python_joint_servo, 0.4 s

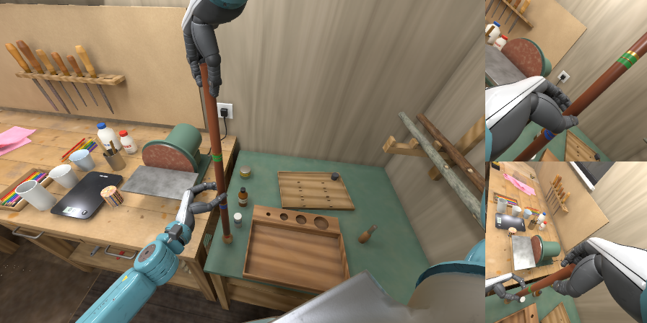R joints 141 33 -107 108 99 -73 66, 433 -102 622, 0 0 -100, 99 13 0, 32, tips 15 23 124, 21 71 125, 4 70 125. L joints 21 18 -58 98 -32 -15 145, 434 -97 315, 14 -99 -9, -99 -14 0, 18, tips 16 -29 124, 21 -61 125, 6 -62 125. Torso joints 498. Base. Head -22 44. Camera 97 -31 759, 67 -27 -69, -38 -93 0
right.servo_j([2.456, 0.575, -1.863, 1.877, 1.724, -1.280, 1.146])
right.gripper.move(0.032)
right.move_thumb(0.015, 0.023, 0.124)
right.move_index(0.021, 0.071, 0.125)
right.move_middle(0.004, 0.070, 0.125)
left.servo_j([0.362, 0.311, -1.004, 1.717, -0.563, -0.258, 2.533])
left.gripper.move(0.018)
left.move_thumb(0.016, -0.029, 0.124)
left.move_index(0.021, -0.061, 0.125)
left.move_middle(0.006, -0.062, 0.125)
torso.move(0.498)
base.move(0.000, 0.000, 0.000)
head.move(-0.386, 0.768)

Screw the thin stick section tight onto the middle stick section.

right.servo_j([2.335, 0.685, -1.755, 1.851, 1.806, -1.175, 0.666])
left.servo_j([0.359, 0.310, -1.003, 1.714, -0.565, -0.257, 2.533])
left.gripper.move(0.003)
left.move_thumb(0.020, -0.068, 0.106)
left.move_index(0.020, -0.035, 0.113)
left.move_middle(0.005, -0.050, 0.120)
